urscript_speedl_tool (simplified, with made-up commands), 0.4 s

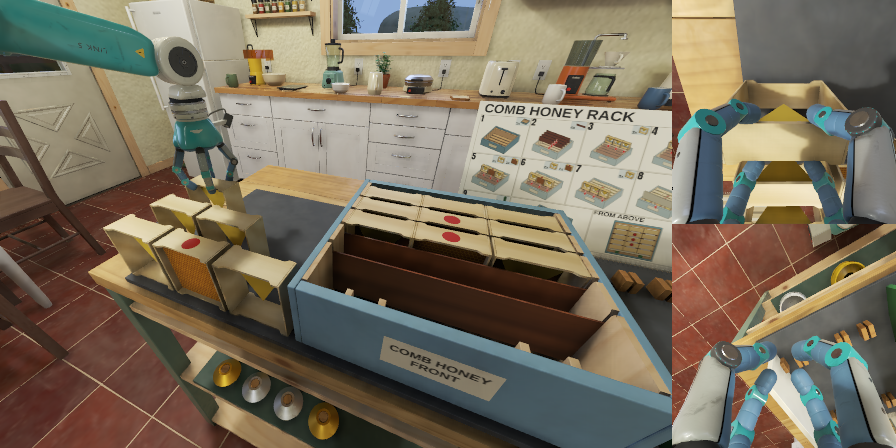R 487 147 -79, 3 100 1, 10 -1 99, 22, tips 0 -18 123, 18 0 123, 0 18 123, -18 0 123. L -265 227 492, 0 100 -1, 92 0 39, 55, tips 0 34 123, 34 0 123, 0 -34 123, -35 0 123. Base. Head 28 34. Camera 359, 0 56 83, 100 0 0

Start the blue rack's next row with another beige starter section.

right: speedl(in_tool([0.000, 0.000, 0.000, 0.00, 0.00, 0.00]), a=5)
right: rq_move(210)
right: set_thumb([0.000, 0.000, 0.000])
right: set_index([0.000, 0.000, 0.000])
right: set_middle([0.000, 0.000, 0.000])
right: set_ring([0.000, 0.000, 0.000])
left: speedl(in_tool([-0.017, 0.011, -0.193, 0.00, 0.00, 0.00]), a=5)
left: rq_move(174)
left: set_thumb([0.000, 0.000, 0.000])
left: set_index([0.000, 0.000, 0.000])
left: set_middle([0.000, 0.000, 0.000])
left: set_ring([0.000, 0.000, 0.000])
set_base([0.000, 0.000, 0.000])
set_head([0.00, 0.00])
